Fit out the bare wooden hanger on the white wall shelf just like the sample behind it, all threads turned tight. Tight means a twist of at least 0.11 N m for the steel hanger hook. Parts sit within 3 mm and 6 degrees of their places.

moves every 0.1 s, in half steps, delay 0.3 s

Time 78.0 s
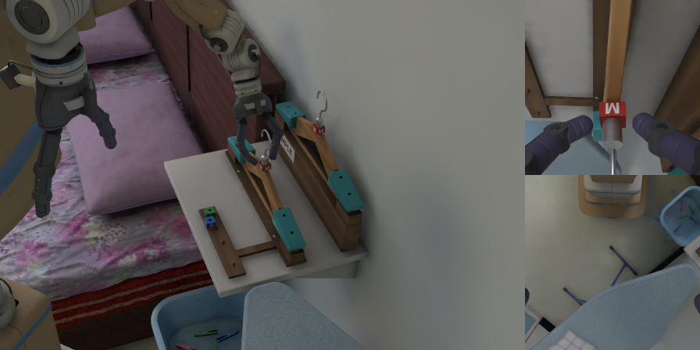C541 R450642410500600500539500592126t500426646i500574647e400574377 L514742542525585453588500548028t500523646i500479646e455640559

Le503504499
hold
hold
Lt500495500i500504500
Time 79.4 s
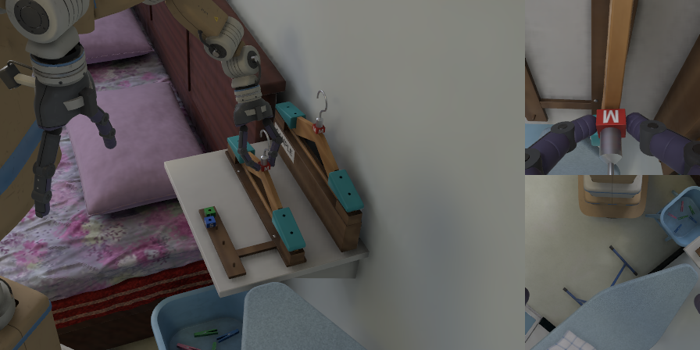C541 R450642410500600500539500592126t500426646i500574647e400574377 L514744541526585454588500548017t500516646i500483646e456642558

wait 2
L496494499500506500500
L498494499500514500500
L498494499500518500500
L499494497500518500500
L496494499500516500500e510514489
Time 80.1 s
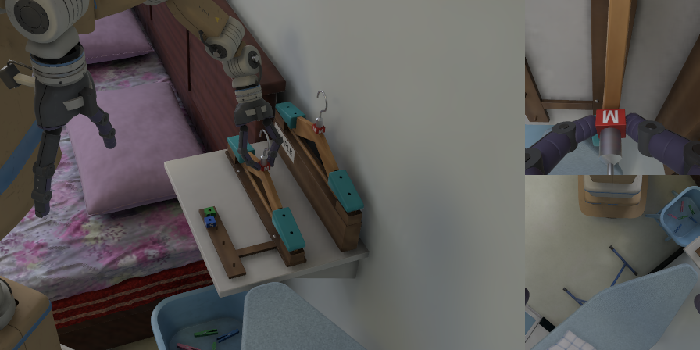C541 R449642410500600500539500592126t500426646i500574647e400574377 L514745541524585453589500545016t500516645i500483646e456642558

L496494499501512498500
hold
Li500531484
L496494499500500500500
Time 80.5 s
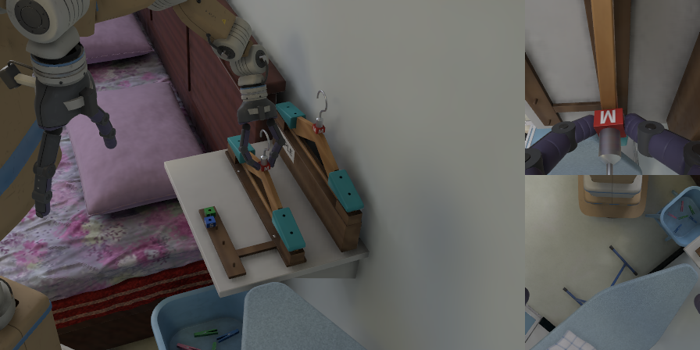C541 R450642410500600500539500592126t500426646i500574647e400574377 L515744541518585450594500535016t500515645i500483646e459644555

hold
hold
hold
hold
L497494497500504500500
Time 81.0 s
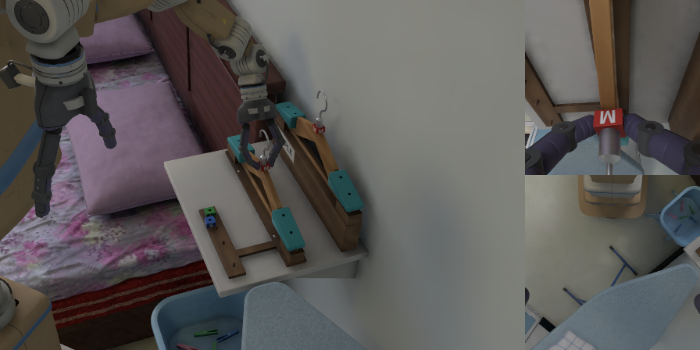C541 R450642410500600500539500592126t500426646i500574647e400574377 L515745541518585450594500534016t500515645i500483646e459644555

L497494497500508500500
L496494499501512498500
L496494499501512498500
L496494499500510500500
L496494499500510500500
hold
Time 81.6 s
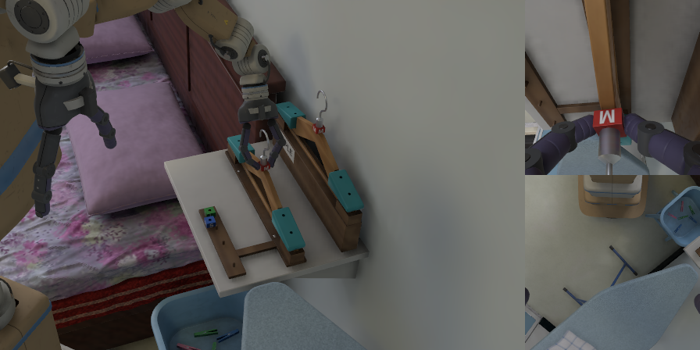C541 R450642410500600500539500592126t500426646i500574647e400574377 L515744541516585449595500530016t500515645i500483646e461645554

hold
L495496496500488500500t500486494i500525488
L493496496500472500500t500495498i500509497e476496521
L492494497500470500500t500501500i500499500e469496523
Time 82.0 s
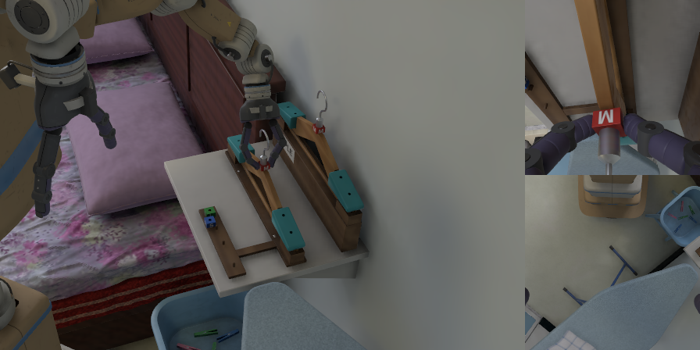C541 R450642410500600500539500592126t500426646i500574647e400574377 L515744541513585448597500525016t500515645i500482647e462646553

L494492500502474501500t500503500i500497500
L496482499508484503500t500503500i500496500
L499466496516494508500
L498446493530496517500
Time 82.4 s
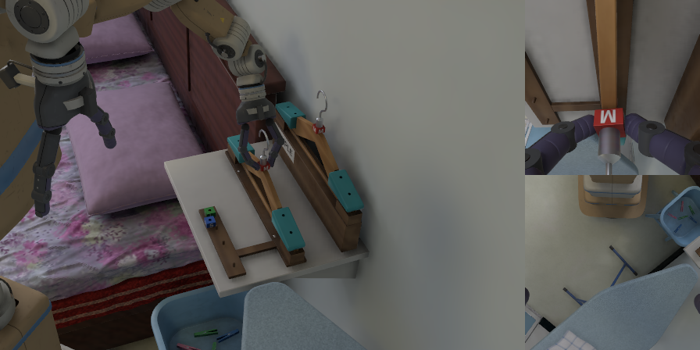C541 R449642410500600500539500592126t500426646i500574647e400574377 L514744541521585451592500540018t500516645i500482647e457644557

L497432490540492524500t500502500
L497428490545482528500
L499436491543468529500t500503501
L500452494533446528500i500501500
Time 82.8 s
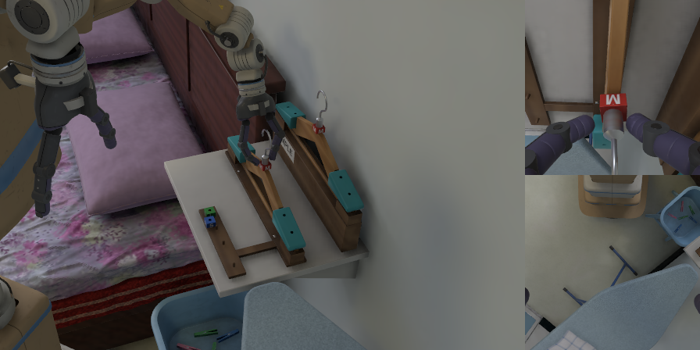C541 R450642410500600500539500592126t500426646i500574647e400574377 L515739541520591464588500548025t500519645i500478647e454640560

L499470496522426522500
L499484497511408512500
L496492499503400505500e513496486
L496496499501408503500
